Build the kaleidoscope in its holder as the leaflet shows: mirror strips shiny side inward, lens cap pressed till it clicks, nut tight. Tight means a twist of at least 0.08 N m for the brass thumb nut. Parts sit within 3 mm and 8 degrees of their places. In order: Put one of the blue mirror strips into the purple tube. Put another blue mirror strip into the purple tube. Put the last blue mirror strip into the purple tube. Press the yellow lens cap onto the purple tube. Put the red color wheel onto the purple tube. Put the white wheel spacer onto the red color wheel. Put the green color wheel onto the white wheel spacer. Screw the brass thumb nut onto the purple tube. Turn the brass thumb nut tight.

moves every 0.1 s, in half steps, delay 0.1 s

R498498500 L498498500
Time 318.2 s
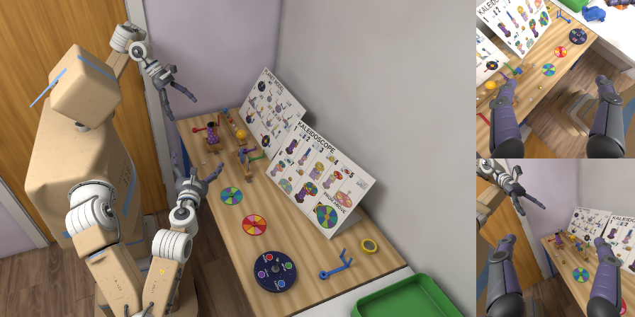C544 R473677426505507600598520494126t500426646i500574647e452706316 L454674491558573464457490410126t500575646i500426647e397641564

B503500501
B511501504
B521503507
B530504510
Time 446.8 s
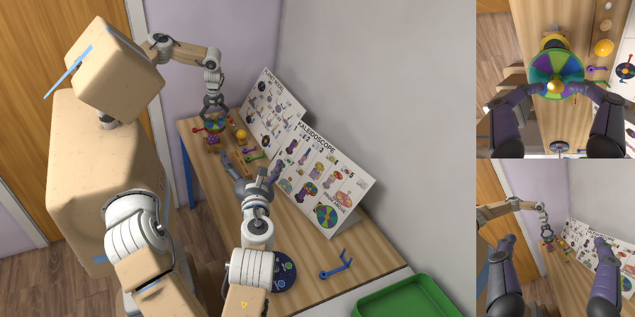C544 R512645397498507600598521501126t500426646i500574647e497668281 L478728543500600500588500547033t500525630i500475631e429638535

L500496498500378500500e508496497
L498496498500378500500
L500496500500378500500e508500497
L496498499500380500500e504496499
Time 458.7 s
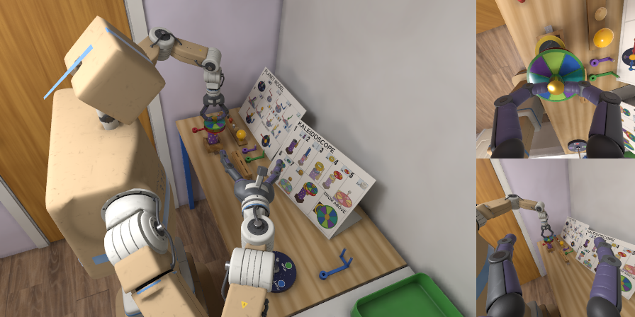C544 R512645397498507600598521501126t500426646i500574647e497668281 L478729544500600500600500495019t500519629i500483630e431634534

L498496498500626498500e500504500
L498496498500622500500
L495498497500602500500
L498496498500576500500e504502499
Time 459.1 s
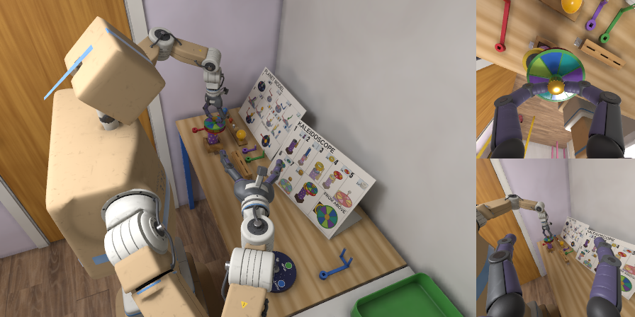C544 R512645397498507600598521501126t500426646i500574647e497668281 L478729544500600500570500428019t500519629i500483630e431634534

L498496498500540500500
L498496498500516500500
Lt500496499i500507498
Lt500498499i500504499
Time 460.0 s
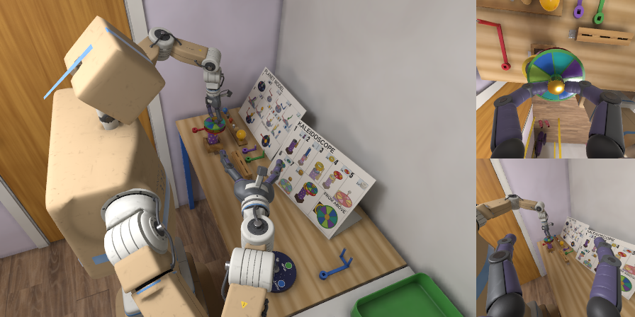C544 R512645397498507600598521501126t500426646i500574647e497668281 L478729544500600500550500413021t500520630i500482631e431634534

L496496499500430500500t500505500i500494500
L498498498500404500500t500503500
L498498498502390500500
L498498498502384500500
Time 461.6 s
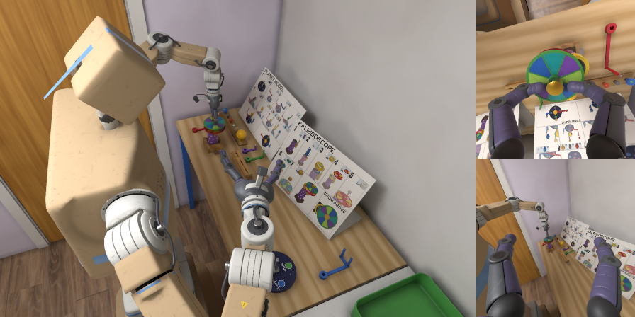C544 R512645397498507600598521501126t500426646i500574647e497668281 L478729544500600500469500595033t500526630i500475631e429639535

L498496498500384500500
L498498498500386500500e506500497
L496498499500382500500
L498496498500382500500e504500501
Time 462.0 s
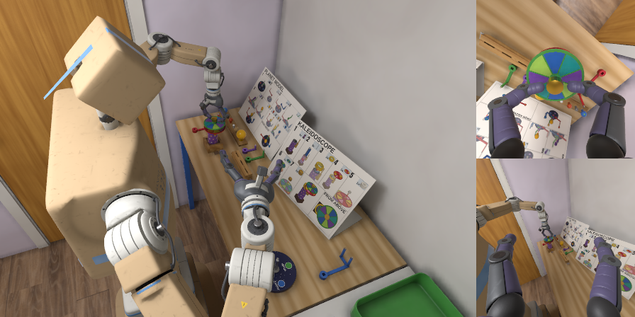C544 R512645397498507600598521501126t500426646i500574647e497668281 L478729544500600500410500544033t500526630i500475631e429639535

L498498498500384500500e506498499
L500496498500388500500
L497496496500404500500e504500499
L495498497500426500500
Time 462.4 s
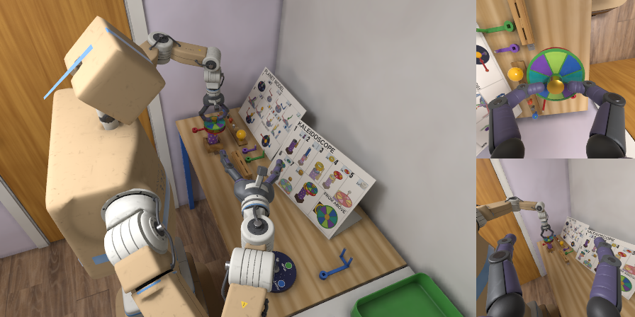C544 R512645397498507600598521501126t500426646i500574647e497668281 L478729544500600500406500465033t500526630i500475631e429639534

L498498498500460500500
L498498498500484500500
hold
hold
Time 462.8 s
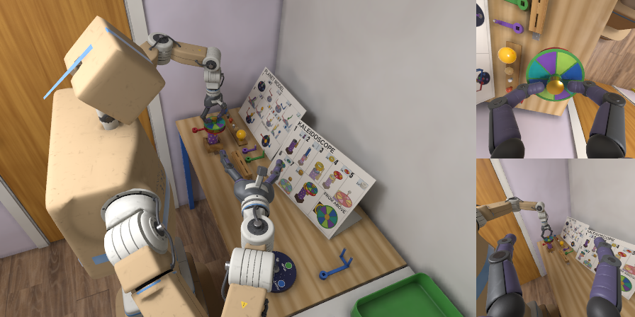C544 R512645397498507600598521501126t500426646i500574647e497668281 L478729544500600500424499435033t500526630i500475631e429639534

Lt500494500i500505500
hold
Li500505500
Lt500497500i500505500
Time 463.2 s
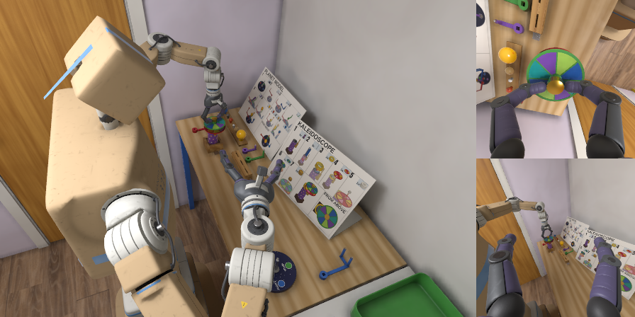C544 R512645397498507600598521501126t500426646i500574647e497668281 L478729544500600500424500435025t500521630i500479631e429639535

Li500505500
Lt500501499i500504498
Lt500496497i500511494
Lt500490494i500518489
L498496498500504500500t500488493i500519488
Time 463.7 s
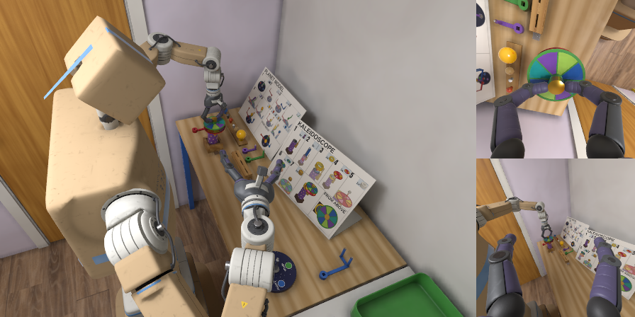C544 R512645397498507600598521501126t500426646i500574647e497668281 L478729544500600500424499435020t500520629i500483630e429639535

L498496498500524500500t500486493i500520489
L498496498500548500500t500485493i500521488
L500496498500578500500
L498496498500602500500t500485492i500523486
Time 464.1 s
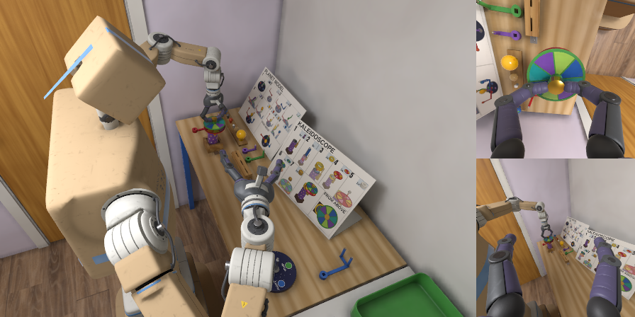C544 R512645397498507600598521501126t500426646i500574647e497668281 L478729544500600500411500454019t500519629i500483630e429639535

L498496498500614500500e506486499
L498498498500616500500i500524485
L498498498500618500500
L498498498500614500500
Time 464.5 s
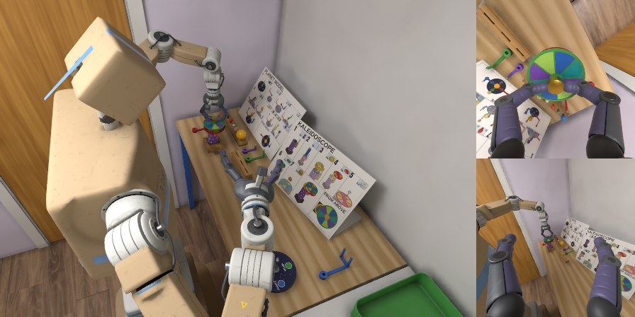C544 R512645397498507600598521501126t500426646i500574647e498669281 L478729544500600500405500531019t500518629i500483630e430636534

L498498498500616500500
L498498498502618500500
L498498498502618500500
L498498500500616500500
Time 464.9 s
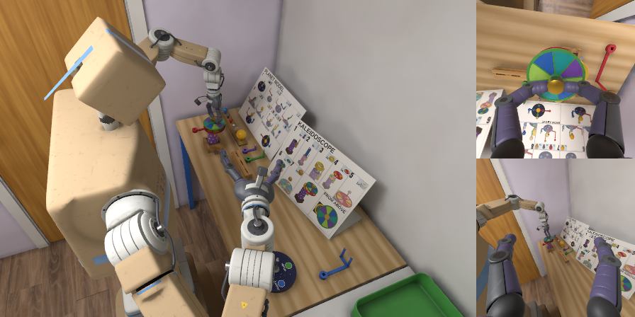C544 R512645397498507600598521501126t500426646i500574647e498668281 L478729544500600500458500591019t500518629i500483630e430635534

L498498500500618500500e509500496
L498498500500616500500e504504499
L498498498500614500500
L498498498502616500500e502502500
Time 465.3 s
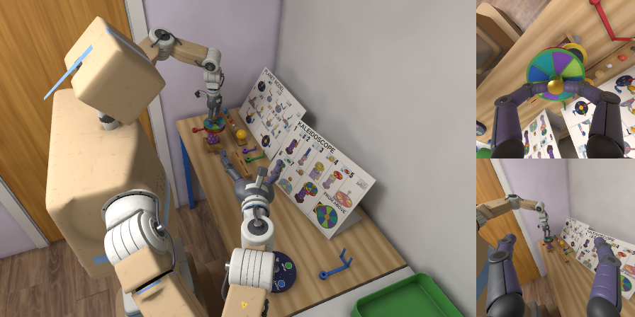C544 R512645397498507600598521501126t500426646i500574647e497668281 L478729544500600500538500593019t500518629i500483630e431634534

L498498498502616500500
L498498500500616500500e500506502
L498498500500618500500
L498498498500616500500
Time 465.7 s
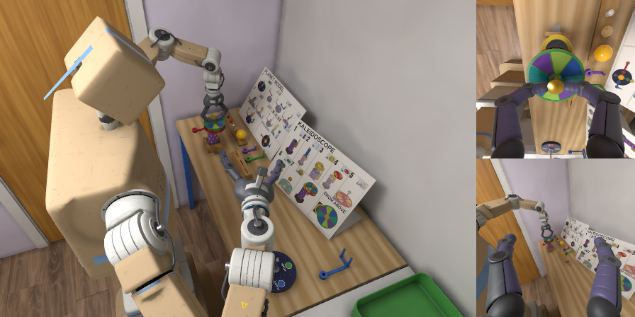C544 R512645397498507600598521501126t500426646i500574647e497668281 L478729544500600500593500536019t500518629i500483630e431634534

L498500498500618500500e504502499
L498498498500614500500
L498498498500606500500e498506502
L498498498500594498500
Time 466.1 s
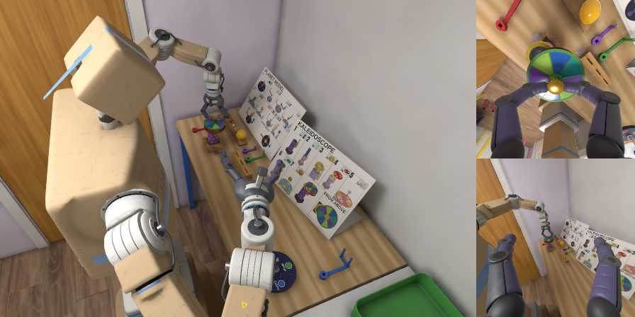C544 R512645397498507600598521501126t500426646i500574647e497668281 L478729544500600500590500457019t500518629i500483630e431634534

L498498498500574500500
L498498498500558500500
L498498498500542500500
L498498498500530500500
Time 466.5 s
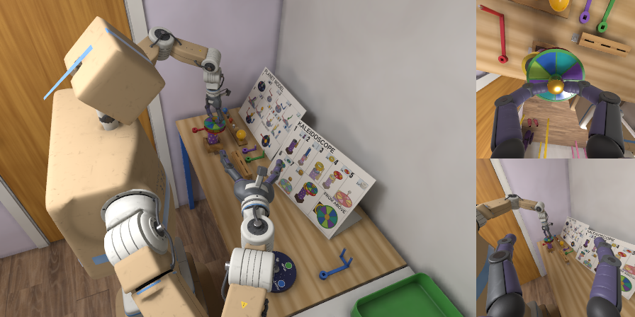C544 R512645397498507600598521501126t500426646i500574647e497668281 L478729544500600500557500418019t500518630i500483630e431634534

L500498498500520500500
L500498498500516500500
hold
hold
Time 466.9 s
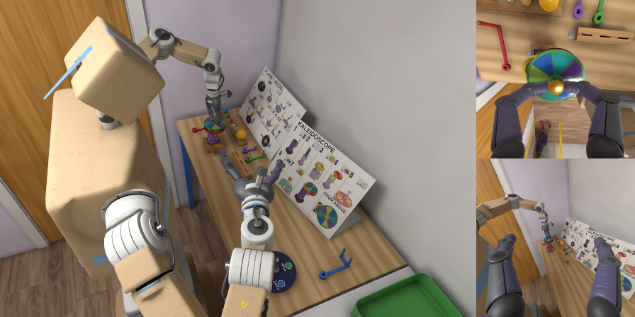C544 R512645397498507600598521501126t500426646i500574647e497668281 L478729544500600500547500412019t500518629i500483630e431633534

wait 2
L498496500500502498500
L498496500500508498500
L498498498500514500500
L497498496500518500500
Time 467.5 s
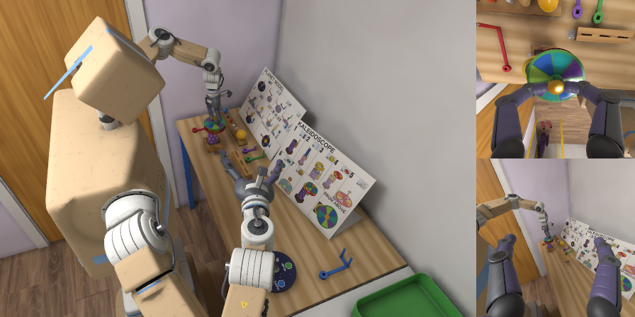C544 R512645397498507600598521501126t500426646i500574647e497668281 L478729544501600500546500411019t500518630i500483630e430633534

L498496498500518500500
L500496498
L500496498500506500500
hold
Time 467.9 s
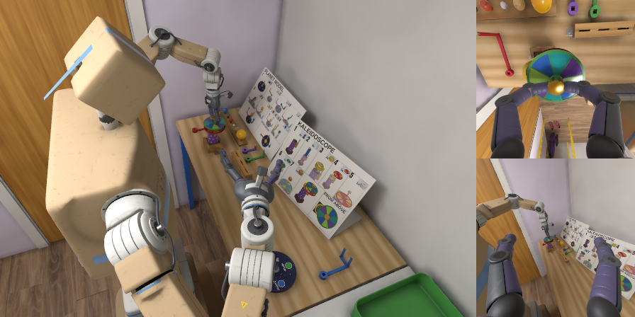C544 R512645397498507600598521501126t500426646i500574647e497668281 L478729544500600500537500407018t500518629i500483630e431633534

hold
Lt500489493i500518490
Lt500496498i500507497
Lt500501500i500499500
Lt500503500i500497500
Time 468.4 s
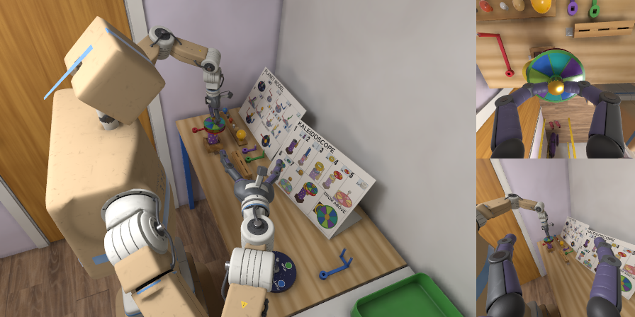C544 R512645397498507600598521501126t500426646i500574647e497668281 L478729544500600500536500407019t500519630i500483630e431633534

Lt500505500i500495500
Lt500515502i500484501
hold
Lt500509501i500489501
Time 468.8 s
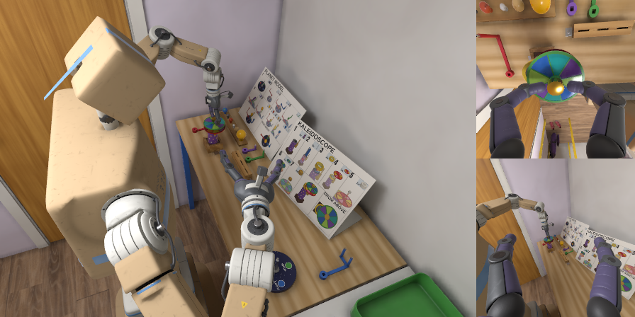C544 R512645397498507600598521501126t500426646i500574647e497668281 L478729544500600500536500407038t500529631i500474631e431633534

Lt500502500i500496500
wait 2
L498496498
L498494498
L498488498
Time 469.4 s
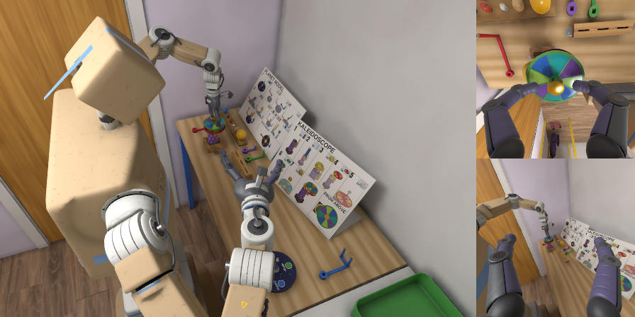C544 R512645397498507600598521501126t500426646i500574647e497668281 L478729544500600500536500407050t500534631i500467632e431633534

L495480497
L488466488
L477452474
L459440455
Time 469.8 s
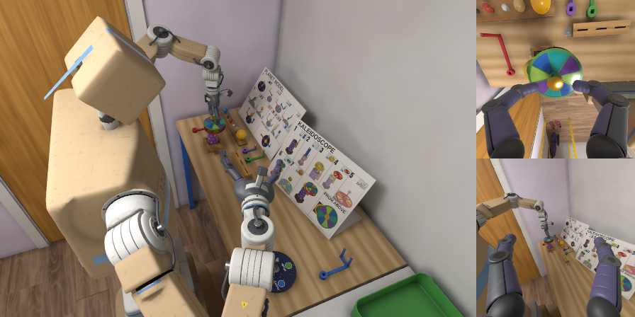C544 R513645397498507600598521501126t500426646i500574647e497668281 L476724542500600500536500407050t500534631i500467632e427630535

L447436441
L445444441
L450456446
L465478462
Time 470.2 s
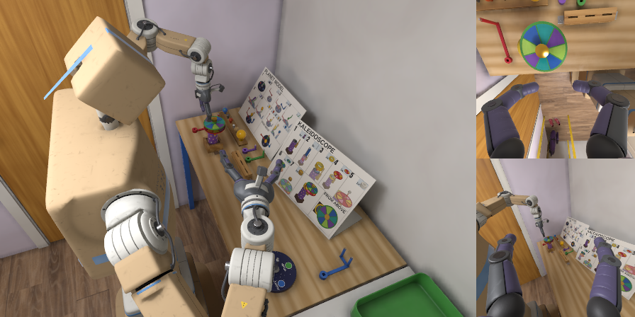C544 R512645397498507600598521501126t500426646i500574647e497668281 L468714533501600501535500407050t500534631i500467632e417627536

L477494474e492494499
L487502486
hold
hold
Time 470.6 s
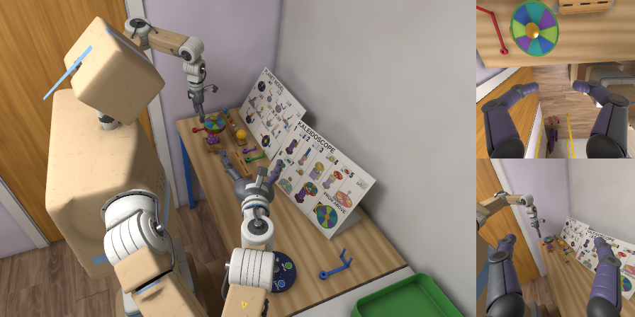C544 R513645397498507600598521501126t500426646i500574647e498668282 L463711527501600500536500407050t500534631i500467632e413626537

hold
L498496498
hold
hold
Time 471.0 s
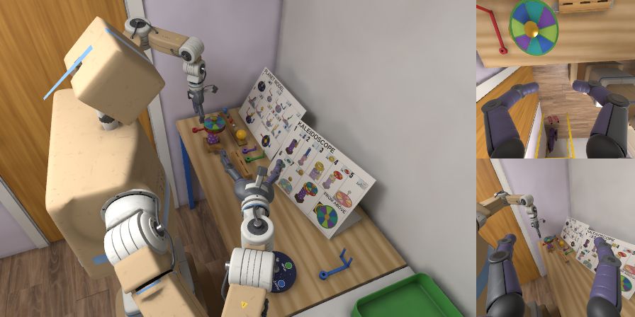C544 R512645397498507600598521501126t500426646i500574647e498668282 L463712527500600500536500407050t500534631i500467632e413626537

hold
hold
hold
hold
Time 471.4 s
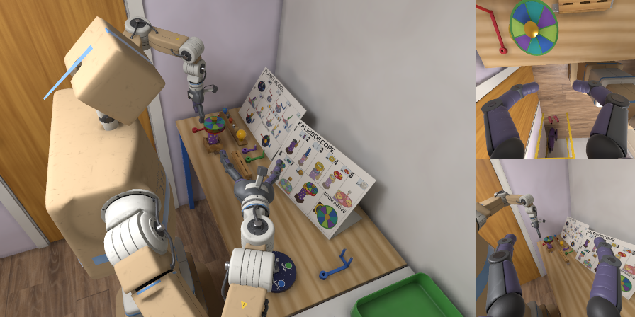C544 R512645397498507600598521501126t500426646i500574647e498668281 L463711527500600500536500407050t500534631i500467632e413626537

done
